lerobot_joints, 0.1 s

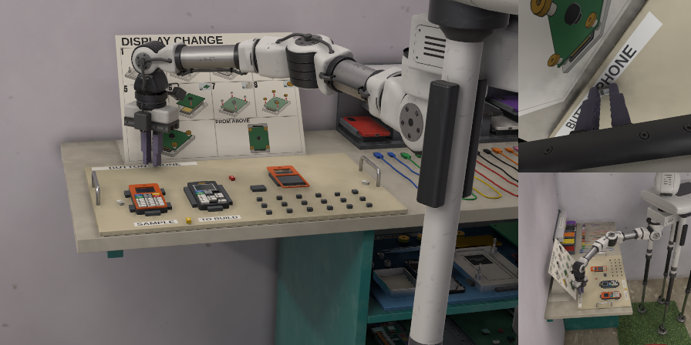R joints 17 95 -104 46 -77 83 96, 927 60 28, 0 0 -100, -93 -36 0, 14. Torso joints 646. Base. Camera -525 1120 633, 68 -65 -33, -68 -73 3
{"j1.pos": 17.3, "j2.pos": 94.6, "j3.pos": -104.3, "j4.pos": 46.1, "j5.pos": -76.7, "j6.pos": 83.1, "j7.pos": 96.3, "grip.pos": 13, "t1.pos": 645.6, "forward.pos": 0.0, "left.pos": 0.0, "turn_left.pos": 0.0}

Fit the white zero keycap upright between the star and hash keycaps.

{"j1.pos": 18.4, "j2.pos": 96.0, "j3.pos": -103.8, "j4.pos": 48.7, "j5.pos": -76.3, "j6.pos": 83.8, "j7.pos": 96.7, "grip.pos": 8, "t1.pos": 645.6, "forward.pos": 0.0, "left.pos": 0.0, "turn_left.pos": 0.0}
